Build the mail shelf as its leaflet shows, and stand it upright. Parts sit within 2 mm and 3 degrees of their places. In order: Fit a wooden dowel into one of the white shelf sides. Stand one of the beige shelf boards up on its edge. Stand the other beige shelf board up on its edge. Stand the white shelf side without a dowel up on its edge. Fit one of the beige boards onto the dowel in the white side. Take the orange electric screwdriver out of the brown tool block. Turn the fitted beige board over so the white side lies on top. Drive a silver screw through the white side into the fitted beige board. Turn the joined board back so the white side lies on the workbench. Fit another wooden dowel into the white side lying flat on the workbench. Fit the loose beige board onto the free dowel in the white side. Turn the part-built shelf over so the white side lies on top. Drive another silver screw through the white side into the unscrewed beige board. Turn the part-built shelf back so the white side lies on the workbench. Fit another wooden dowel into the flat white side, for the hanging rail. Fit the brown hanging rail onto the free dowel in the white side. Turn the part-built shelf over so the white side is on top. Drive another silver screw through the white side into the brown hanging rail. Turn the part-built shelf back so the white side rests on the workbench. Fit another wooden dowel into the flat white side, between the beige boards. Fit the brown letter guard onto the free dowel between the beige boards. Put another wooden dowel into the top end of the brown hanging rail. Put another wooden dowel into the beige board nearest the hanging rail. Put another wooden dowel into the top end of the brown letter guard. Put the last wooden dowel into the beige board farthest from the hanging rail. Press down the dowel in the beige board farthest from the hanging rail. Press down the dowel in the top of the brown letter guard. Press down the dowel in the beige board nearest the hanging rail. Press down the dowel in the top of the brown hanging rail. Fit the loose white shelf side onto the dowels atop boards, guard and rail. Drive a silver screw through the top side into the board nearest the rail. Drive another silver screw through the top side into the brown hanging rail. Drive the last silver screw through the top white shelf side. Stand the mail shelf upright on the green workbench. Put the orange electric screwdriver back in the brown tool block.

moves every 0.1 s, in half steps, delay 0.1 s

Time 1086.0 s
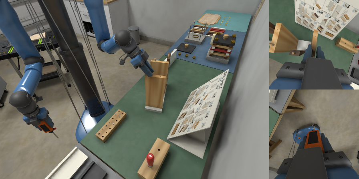C545 R368669353500600500404500470046e345609429 L516620397556581482470500405020e446609468

hold
hold
hold
hold
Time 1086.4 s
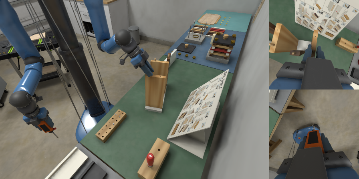C545 R368669353500600500404500470046e345609429 L517620397556581482470500405020e446609468

L499472502500502500480
L499450502502504504500
L500464500505512515500
L500490500507520523500
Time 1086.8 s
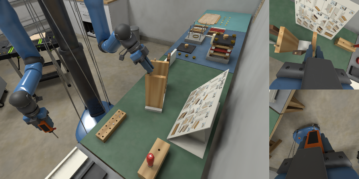C545 R368669353500600500404500470046e345609429 L516614397555581482468501405014e448609465

L500514500506516517500
L500532500
L499536502502502501500
L498530503
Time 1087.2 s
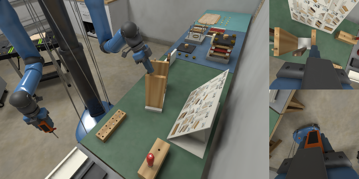C545 R369669353500600500404500470046e345609429 L517617397543588480458500409000e451608462

L499542502
L503550499502500504500
L505546499
hold
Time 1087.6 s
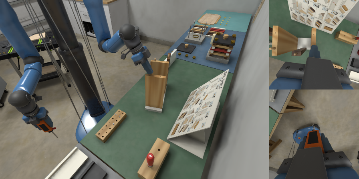C545 R367669354500600500404500470046e345609429 L515619397545587479458500409000e449609464

hold
L507510500
L507484504
L510466522
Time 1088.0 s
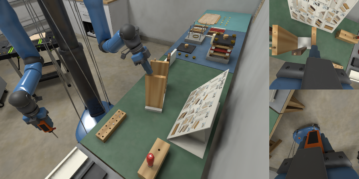C545 R368669353500600500404500470046e345609429 L515619398543588480458500409000e449609464

L504462549
L497476572
L496494579
L498516555
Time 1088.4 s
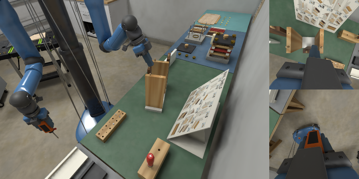C545 R369669353500600500404500470046e345609429 L517613406543588480458500409000e449609466

L501530519
L503536502
L504534498
L500540500
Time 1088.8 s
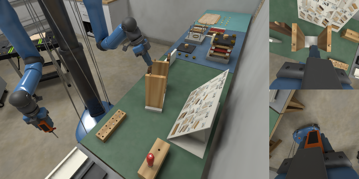C545 R368669353500600500404500470046e345609429 L517617414544588480458500409000e443609472

L502548501
L504544500
L505540499
hold
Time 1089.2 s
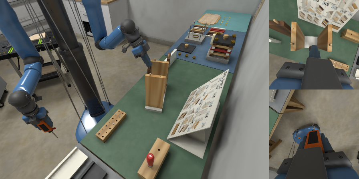C545 R367669354500600500404500470046e345609429 L516619414545587479458500409000e441609474

hold
hold
hold
hold
L506512497
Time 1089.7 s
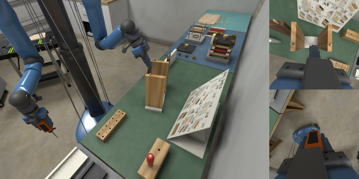C545 R368669353500600500404500470046e345609429 L516619414545587479458500409000e441609474

L507488500
L516468509
L519460527
L528472556
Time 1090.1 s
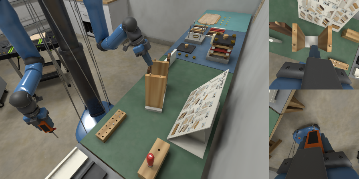C545 R368669353500600500404500470046e345609429 L517617414543588480458500409000e444609471

L537488575
L533504566
L525516545
L516524521
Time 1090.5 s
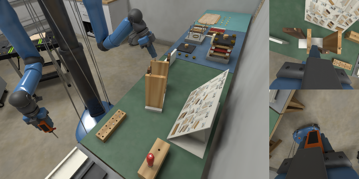C545 R368669353500600500404500470046e345609429 L524613426543588480458500409000e444609471

L507528504
L500528500
L497530501
L499542502
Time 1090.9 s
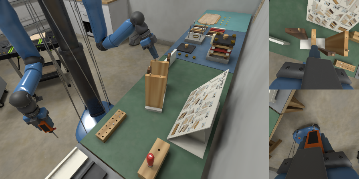C545 R368669353500600500404500470046e345609429 L527617431544588480458500409000e442609473

L502548501
L505544499
hold
hold
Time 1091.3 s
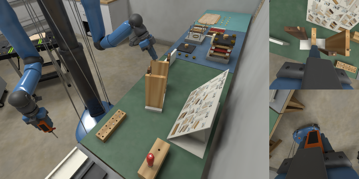C545 R367669353500600500404500470046e345609429 L526619431545587479458500409000e439609474

hold
L505510499
L510486499
L530466504
L546460513
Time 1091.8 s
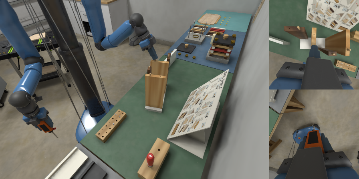C545 R368669353500600500404500470046e345609429 L526618431543588480458500409000e441609473

L569472524
L586488532
L578498529
L558500520
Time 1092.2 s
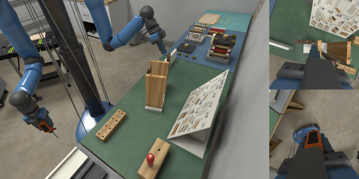C545 R368669353500600500404500470046e345609429 L541612435543588480458500409000e456608467

L530500508
L508500502
hold
hold
